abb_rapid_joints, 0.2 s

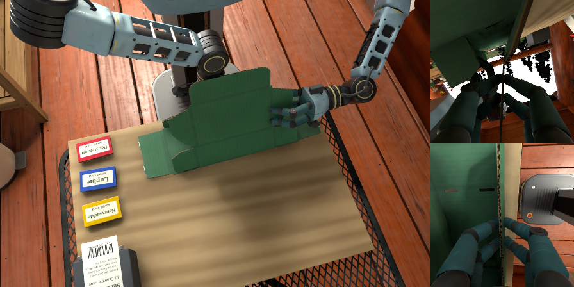R joints 116 19 -121 120 -82 60 92, 355 -37 791, 7 0 -100, -100 -1 -7, 0, tips 19 -5 131, 19 7 129, -19 8 130, -19 -4 130. L joints 60 65 -89 100 -3 52 -48, 426 103 844, 2 -100 -6, 94 0 35, 0, tips 18 7 130, 19 -5 131, -19 -5 130, -19 7 130. Torso joints 566. Base. Camera 773 -134 1560, -39 10 -92, 24 97 0
T_ROB_R: MoveAbsJ [116.1,19.0,-121.3,119.9,-81.8,60.0,92.0], vmax, fine, tool0;
T_ROB_R: g_MoveTo 0.0;
T_ROB_R: Set_thumb [18.6,-4.9,130.9];
T_ROB_R: Set_index [18.6,7.2,129.4];
T_ROB_R: Set_middle [-18.6,7.9,129.7];
T_ROB_R: Set_ring [-18.6,-4.2,130.3];
T_ROB_L: MoveAbsJ [59.7,65.5,-88.9,100.5,-3.3,52.4,-47.6], vmax, fine, tool0;
T_ROB_L: g_MoveTo 0.0;
T_ROB_L: Set_thumb [17.8,7.3,129.7];
T_ROB_L: Set_index [18.6,-4.6,130.6];
T_ROB_L: Set_middle [-18.6,-5.4,129.6];
T_ROB_L: Set_ring [-18.6,6.8,129.8];
Set_torso [566.3];
Set_base [0.0,0.0,0.0];

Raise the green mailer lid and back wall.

T_ROB_R: MoveAbsJ [116.1,19.0,-121.2,119.6,-81.6,60.0,91.8], vmax, fine, tool0;
T_ROB_R: Set_thumb [18.7,19.4,115.9];
T_ROB_R: Set_index [18.6,-29.6,99.5];
T_ROB_R: Set_middle [-18.6,-29.9,98.2];
T_ROB_R: Set_ring [-18.6,29.8,102.4];
T_ROB_L: MoveAbsJ [59.1,64.8,-89.4,99.1,-3.2,52.8,-47.3], vmax, fine, tool0;
T_ROB_L: Set_thumb [18.5,-19.6,113.1];
T_ROB_L: Set_index [18.6,33.5,99.3];
T_ROB_L: Set_middle [-18.6,29.3,102.6];
T_ROB_L: Set_ring [-18.6,-28.8,101.8];
Set_base [-0.1,-0.2,0.0];
